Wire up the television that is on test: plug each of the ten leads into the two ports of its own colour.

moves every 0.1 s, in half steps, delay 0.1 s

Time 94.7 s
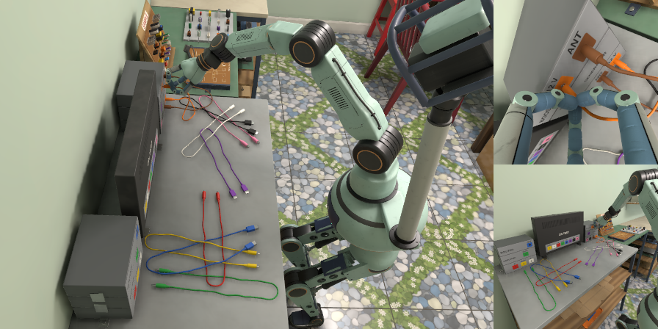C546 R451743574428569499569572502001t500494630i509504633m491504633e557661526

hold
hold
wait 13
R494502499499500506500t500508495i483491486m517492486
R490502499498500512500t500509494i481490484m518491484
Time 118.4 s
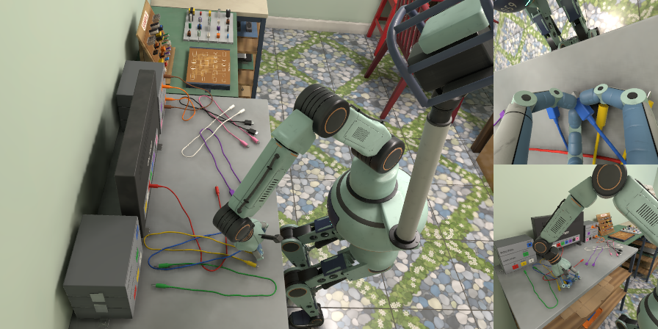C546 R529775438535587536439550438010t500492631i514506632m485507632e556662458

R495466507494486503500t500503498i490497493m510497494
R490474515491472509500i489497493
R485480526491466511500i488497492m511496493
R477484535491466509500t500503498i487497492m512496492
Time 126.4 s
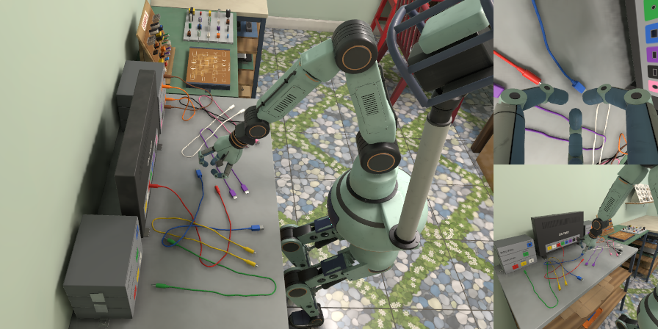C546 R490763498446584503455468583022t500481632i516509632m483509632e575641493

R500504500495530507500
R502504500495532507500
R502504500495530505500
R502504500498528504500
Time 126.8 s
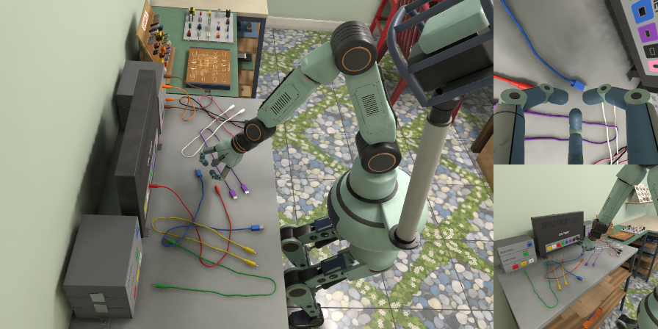C546 R490764498443581512476470592022t500481632i516509632m483509632e574642491

R500504500498530502500
R500504500498530500500
R500504498500530498500
R500506500499532496500
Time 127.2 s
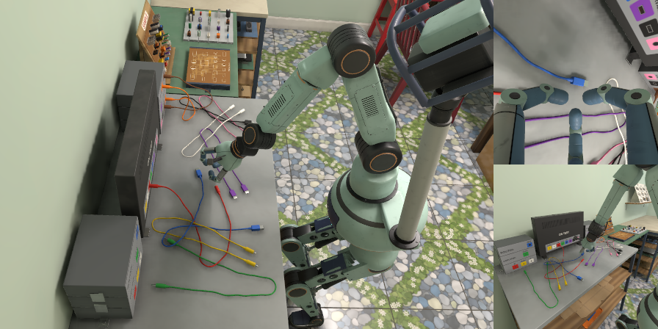C546 R490765499447581525500471596022t500481632i516509632m483509632e572643489

R500508500497532496500
R500508500497532494500
R500506498495532491500
R500506498497520494500
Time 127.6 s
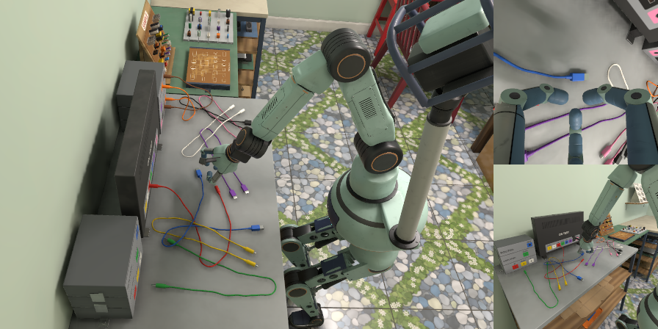C546 R490766499457584533519473594022t500481632i516509632m483509632e568645487

hold
R502500500
hold
R498502500500504500500
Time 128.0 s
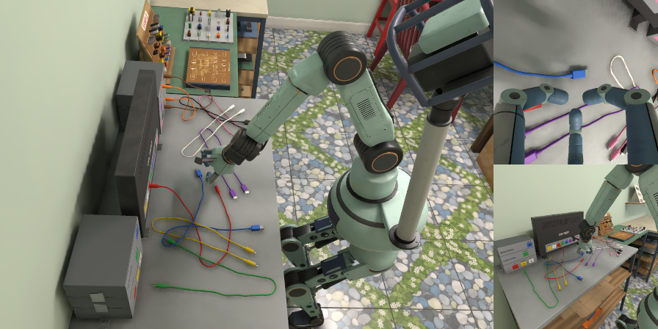C546 R490767499460585535524473593022t500481632i516509632m483509632e568645487

R488508500500516500500
R480514501500528500500
R476518501500534502500
R476520501500536502500
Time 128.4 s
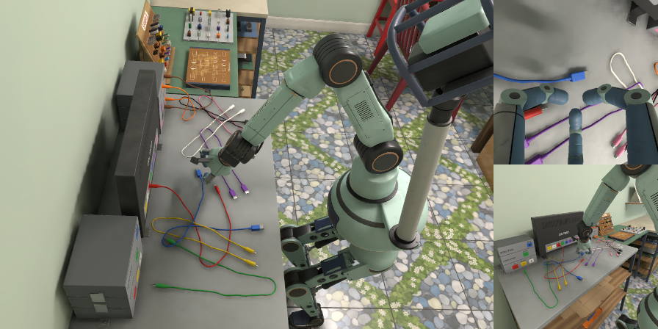C546 R487770499467585541541474587022t500481632i516509632m483509632e561650485

R476520501500534500500
R476520501502532500500
R484522500502520500500
R492524501
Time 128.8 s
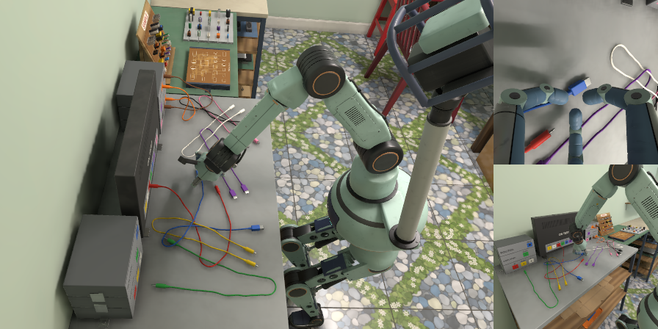C546 R482773499476585548558473577022t500481632i516509632m483509632e553657482

R496520501
R498512500
R500506500
hold
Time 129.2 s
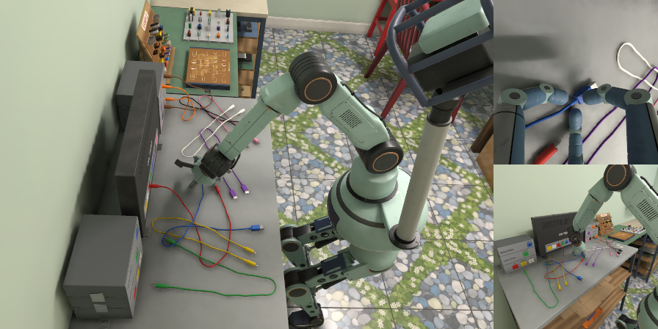C546 R482777499477585548559473576022t500481632i516509632m483509632e551659482

Rt500500501
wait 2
R500502502
Rt500505500i496498500m504498500
hold
R500502502i496498500m504498500
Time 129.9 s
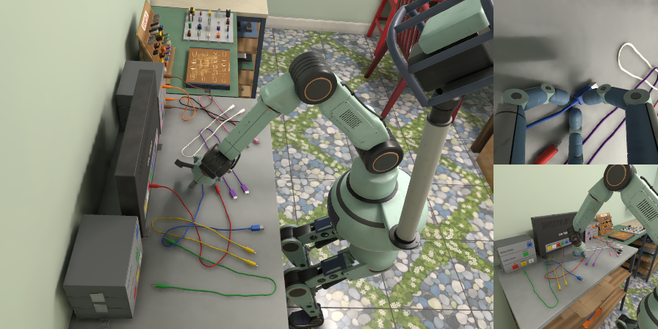C546 R482777499477585548559474576016t500485632i514508632m486508633e551659482

Rt500504500i496498500m504498500
Rt500504500i501500500m504498500
Rt500504500i501500500m504498500
Rt500504500m500500499
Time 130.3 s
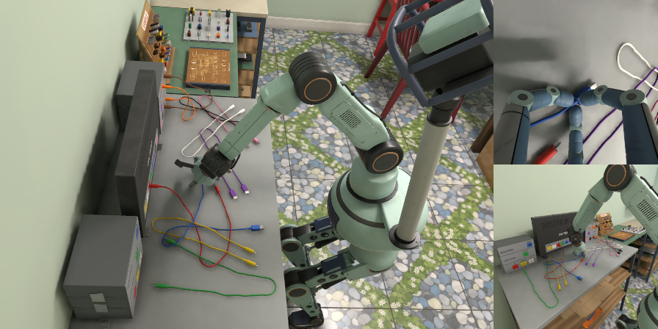C546 R482777500477585548559473576010t500489632i513507632m489506633e551659482

Rt500504500m499500500
Rt500500499i497499499m502498498
Rt500500499i496498498m504497498
hold
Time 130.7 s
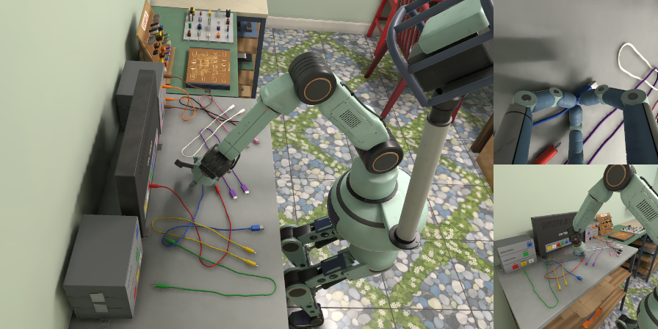C546 R482777500477585548559473576008t500490632i513507632m490506632e551659482

Rt500502499
Ri498499500m504499498
R498494500
R500486500t500502498i499500501
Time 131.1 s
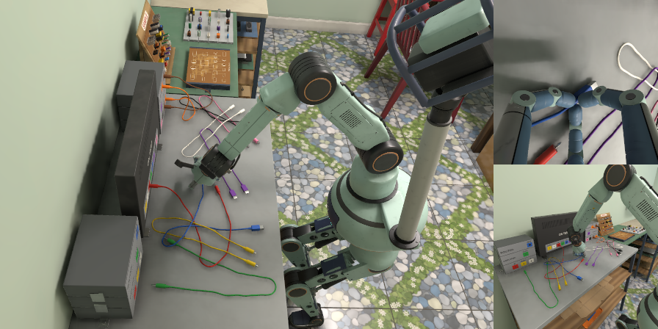C546 R481776500477585548559473576006t500491632i511506631m491506632e551659482

R500480500i498499499m504498498
R500474500
R500468500
R500464500
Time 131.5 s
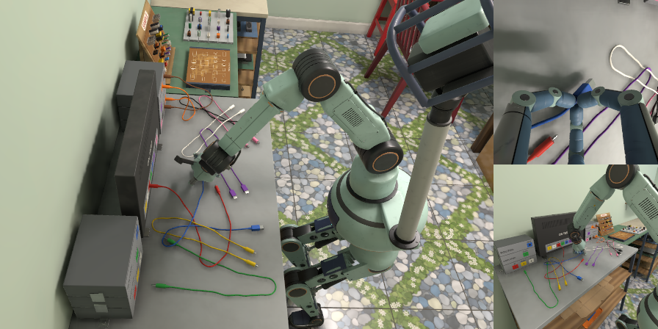C546 R481771500476585548559473576005t500491632i509505630m492506632e554656483

R500460500t500502499i500500501m502497498
R500460500
R500476500
R500492500
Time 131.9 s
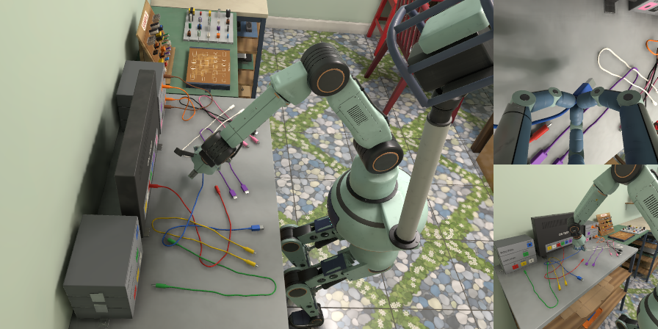C546 R482764500476585548559473576004t500490632i509505631m491506632e558652484

hold
Rm503497498
R500498500t500503498i499499499m504497497
R498486500505488507500t500505497i496498497m507495495
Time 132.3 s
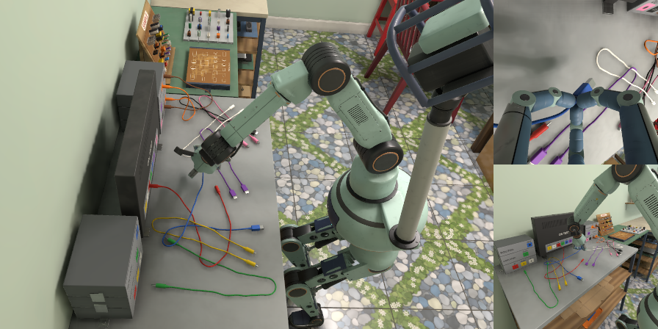C546 R482763500477585548559473576004t500491632i509505631m492506632e558652484

R496472498512476516500t500506497
R496470498514470520500i496498498m507494495
R492476497512468518500
R491482495510468515500m507494494
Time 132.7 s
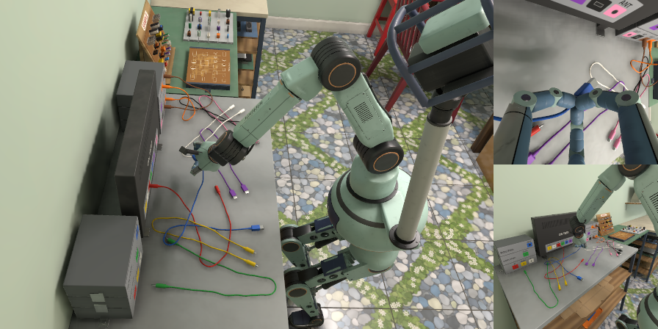C546 R480757499456576548546473585002t500492632i507504629m492506633e565647484

R489484495508468515500t500506496i497498498m508494494
R487486494504466515500
R487488494502466512500
R487488494501466510500
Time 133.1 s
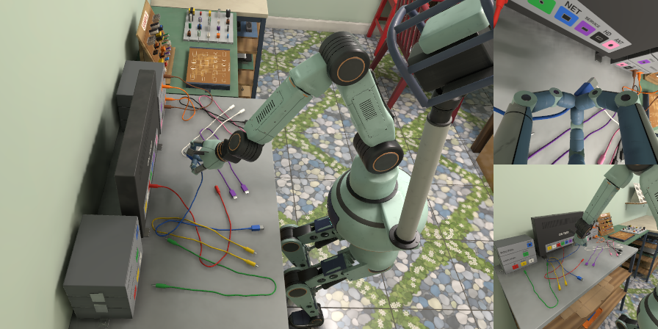C546 R477754497438569538526473593001t500492632i506504629m492507633e569644486

R485490494501466508500
R485492494501468506500
R483492494499468504500
R481494494500470500500
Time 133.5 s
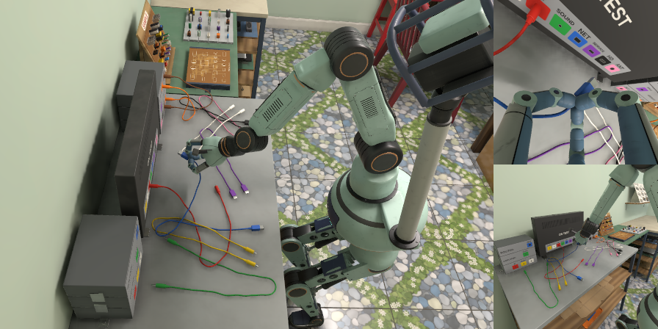C546 R473752496428566521504473596001t500492632i506504629m493507633e572643489

R481498494500470498500
R479500493502470496500
R477502493505472495500
R471508492507472493500
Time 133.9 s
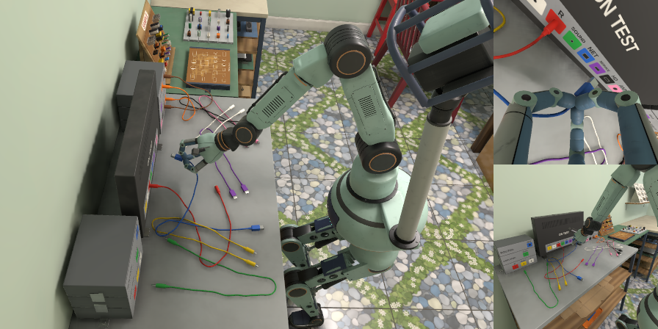C546 R469752494427568507483471594001t500492632i506504629m493507633e570644491

R465516493509472491500
R458530497511474489500
R454536496511478489500
R470524496509488495500
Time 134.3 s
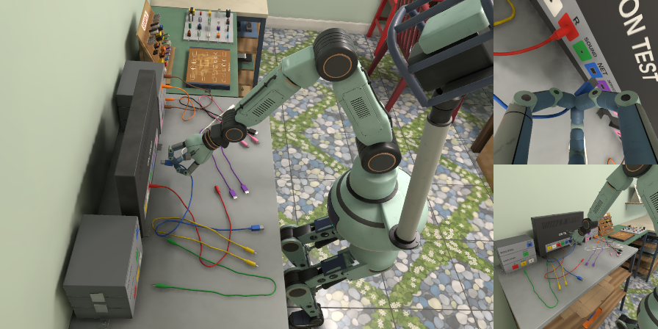C546 R459759493432573499462466586001t500492632i506504629m493507633e562649492

hold
hold
hold
hold
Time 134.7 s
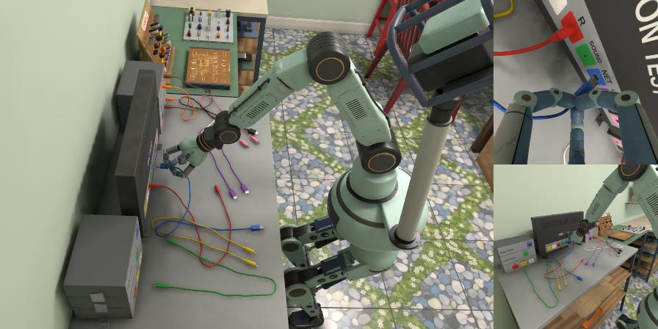C546 R459759493432573500462465585001t500492632i506504629m493507633e560650492

R490506499494502499500
R484512500488504498500
R486512502
R491508505
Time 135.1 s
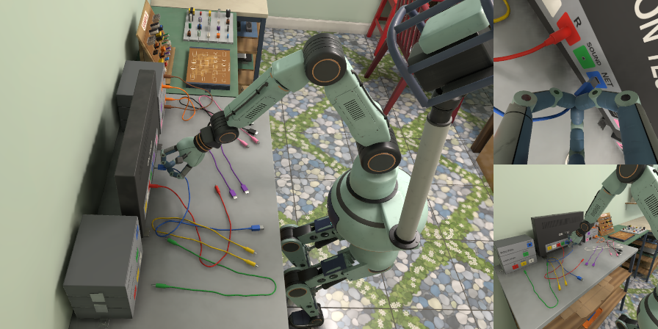C546 R456761493432573497463469588001t500492632i506504629m493507633e558652493

R495506505
R496506503
R494502501500500502500
R492496499499500504500t500506496i497498498m508493493
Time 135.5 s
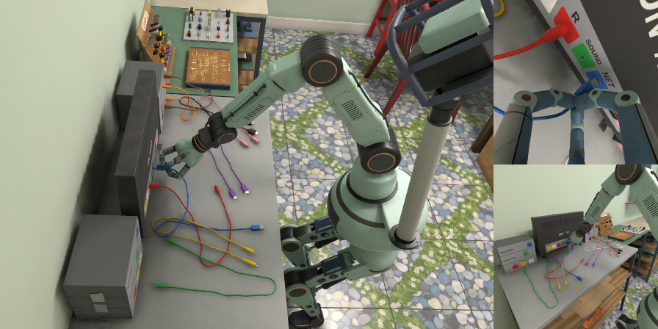C546 R456762494432573497464469588001t500492632i506504629m492507633e557653493

R490490497499502506500t500507495i496497497m509492492
R488488497501502508500t500508495i495497497m510492492
R490492497501500506500i494497496m511492491
R490496499
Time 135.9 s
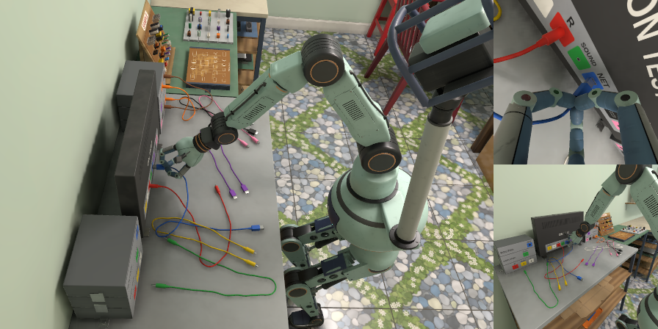C546 R455760493429570498465468588001t500491632i506504629m492506633e558652493

R490498499500500502500
hold
hold
hold
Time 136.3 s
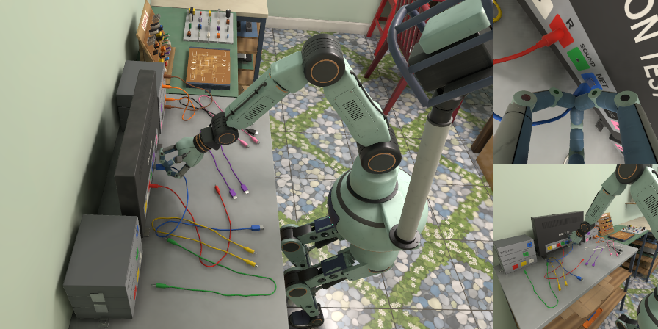C546 R455760493429570498466468588001t500492632i506504629m492506633e558652493

hold
hold
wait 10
R486500498499500508500
R484500500500500512500t500512492i490494492m515489487
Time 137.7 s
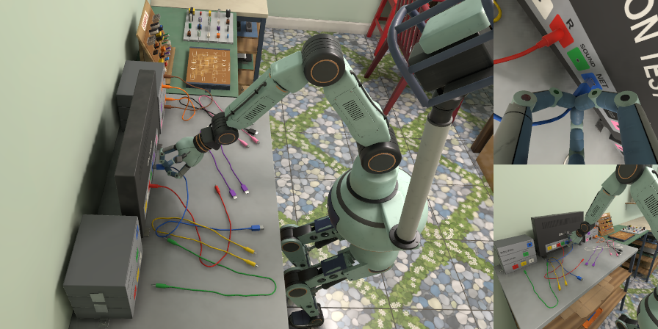C546 R455760493428570498466468588001t500491632i506504629m492506633e557652493

R476500501500500512500t500513491i489493491m517488485
R468500500501500510500
R460500499i489493491
R454500496
